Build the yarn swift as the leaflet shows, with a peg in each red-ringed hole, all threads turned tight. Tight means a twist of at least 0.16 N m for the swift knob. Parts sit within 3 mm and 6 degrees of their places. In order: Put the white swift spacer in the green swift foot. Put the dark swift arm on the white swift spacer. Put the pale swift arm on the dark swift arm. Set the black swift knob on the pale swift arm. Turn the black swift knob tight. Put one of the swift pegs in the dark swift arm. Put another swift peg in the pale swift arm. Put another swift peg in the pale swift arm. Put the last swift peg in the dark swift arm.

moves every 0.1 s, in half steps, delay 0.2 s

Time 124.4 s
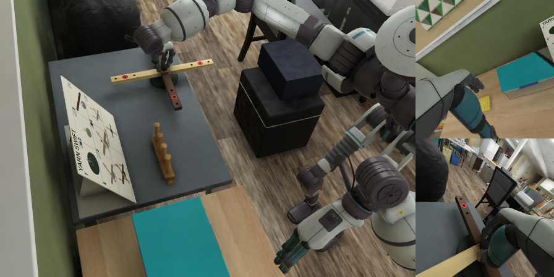C551 R470777573501600500548500588026t523535653i534579654m509584655e552706605 L571713345501600501582499557119t522514652i530370654m506370654e672735332

R499500498500450500500i500503500m500502500
Rt499498500i500503500m500500501
Ri500503500m500499500
Ri500503501
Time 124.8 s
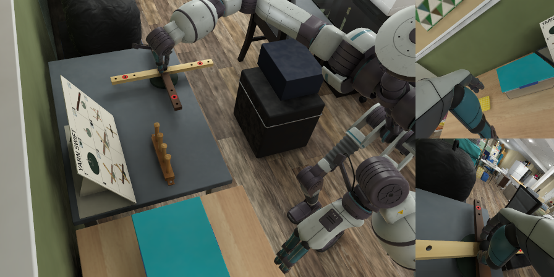C551 R471777573501600500510500599032t522532653i534582654m509587654e558712613 L572713345501600501582499557119t522514652i530370654m506370654e672735332

Rt500499501
hold
R501500502
R501502502
R501502502
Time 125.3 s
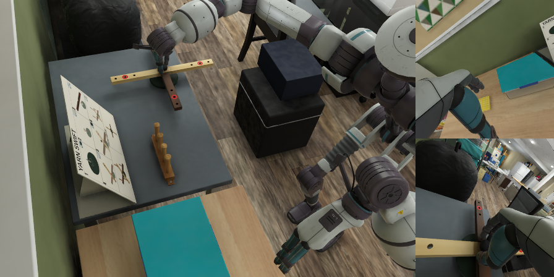C551 R470777573501600500510500599035t522530653i534585655m509586654e558712613 L571713345501600500582499557119t522514652i530370654m506370654e672735332

hold
hold
Rt500503500i500497500m500499500
Rt500506500i500494500m500495500
Ri500494500m500492500
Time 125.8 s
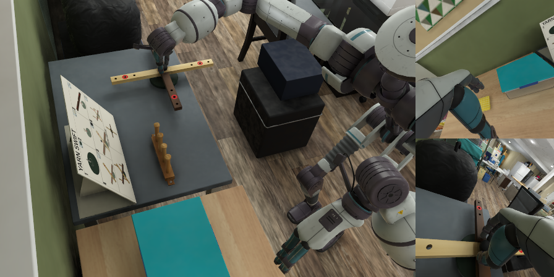C551 R471778574501600500510500599035t522530654i534585655m509586654e559712614 L571713345501600500582499557119t522514652i530370654m506370654e672735332

R500500500500504500500t500502500i500494500m500495500
R500500500500510500500t500505498i500497499m500499499
R500500500500518500500t501516496i499494498m500495497
R500500500500538500500t502525492i498491496m499490495
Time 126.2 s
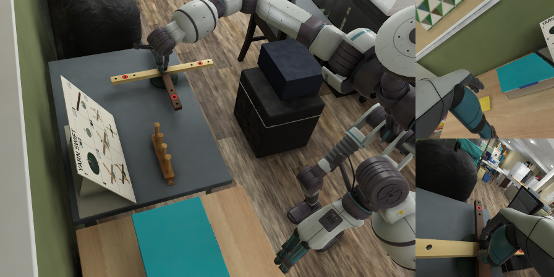C551 R471777574500600500511500599026t522534654i534579655m509581655e558712614 L571713345501600500582499557119t522514652i530370654m506370654e672735332

R501500502500556500500t502527491i498490496m499488495e472474463
R501500502500562500500i499490497m499487496e471464459
R501496502500554500500t502525492m500487496e476462463
R501496502502534499500
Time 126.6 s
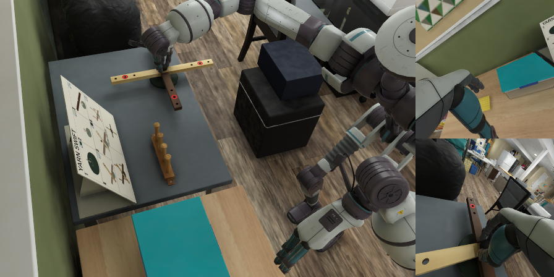C551 R471778573500600500536500593021t522537653i533576653m509581654e555710609 L571713345501600500582499557119t522514652i530370654m506370654e672735332

hold
hold
hold
hold
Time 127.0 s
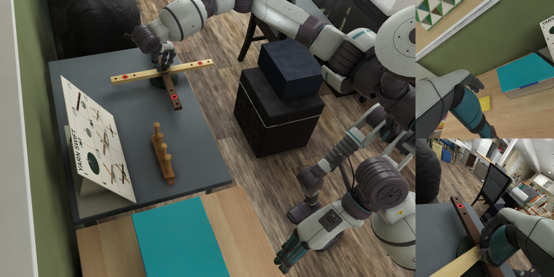C551 R471778574500600500559499581021t522537653i534575654m509582654e551705604 L571713345501600500582499557119t522514652i530370654m506370654e672735332

Rt502519494i498493497m499490496
R501498502498498501500t500506499i499498500m500496499
R501498502498492501500t500499500i500501500m500501500
R500500500500484500500
R499500498500464500500m500501500e513520521
R501500497500446500500t500500499i500501500m500501500
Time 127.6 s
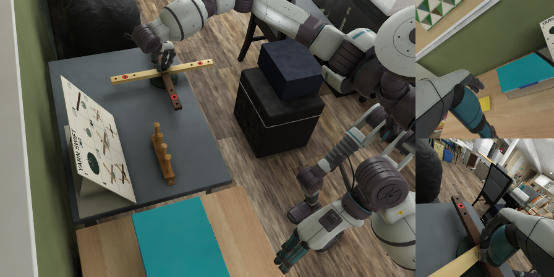C551 R471778574501600500557500582024t522535653i533576654m509582655e552705605 L571713345501600501582499557119t522514652i530370654m506370654e672735332

R502500499500438500500t500498500i500503500m500503500e531538545
R501498497500440500500t499495500i500507500m500505500
R500500500500462500500i500507500m500503500
R499500498499484503500t499498500i500505501m500501500
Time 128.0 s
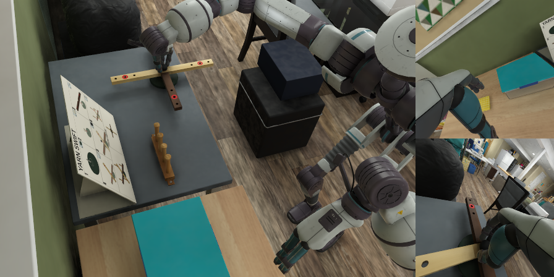C551 R470777573501600500527500596027t522534653i534578654m509584655e556710610 L571713345501600501582499557119t522514652i530370654m506370654e672735332

Rm500498500
R500502500
Rt500502500i500498500
Rt500505500i500495500m500496500
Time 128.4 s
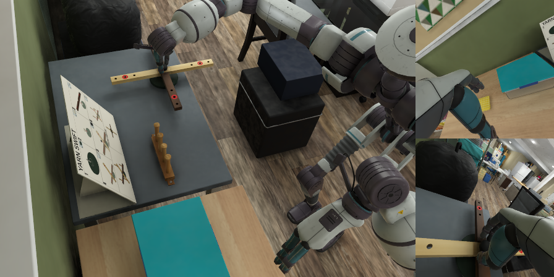C551 R471777573500600500510500600036t521530653i534585655m509587655e559712614 L571713345501600501582499557119t522514652i530370654m506370654e672735332

R500500500500502500500t500508500i500494500m500495500
Rt500504500i500494500m500495500
R500500500500504500500t500498500i500495500m500494500
R501500502500510500500t501508498i499496499m500495498
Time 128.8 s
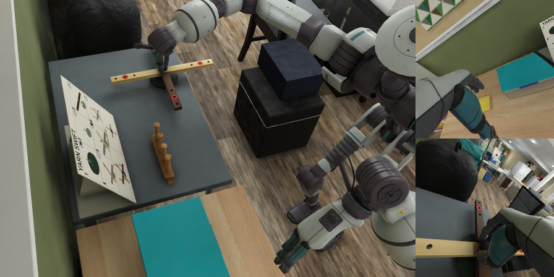C551 R471777574500600500510500599028t521534653i534581655m509583655e559712614 L571713345501600500582499557119t522514652i530370654m506370654e672735332

R500500500500518500500t502519495i499493497m499491496
R500502500500538500500t503528491i498490496m499489494
R501502502502556499500m499488495e471472461
R501500502502562499500t502523493e470460457
